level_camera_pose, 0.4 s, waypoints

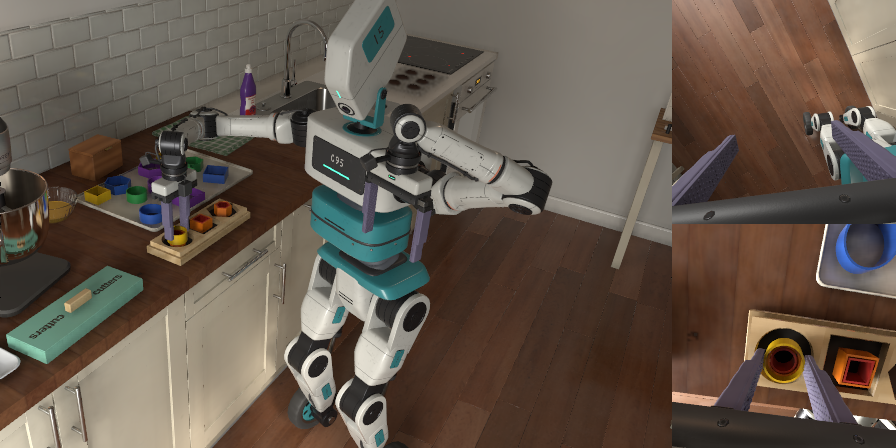R -359 955 1571, 0 100 0, 47 0 88, 53. L 172 707 1182, 0 100 0, -66 0 75, 128. Base. Camera 1017, 4 50 87, 100 -8 0
R410739643500600500547500588053 L543677546500600500434500575128 B500500500

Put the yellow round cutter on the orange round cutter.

R410741643500600500547500588045
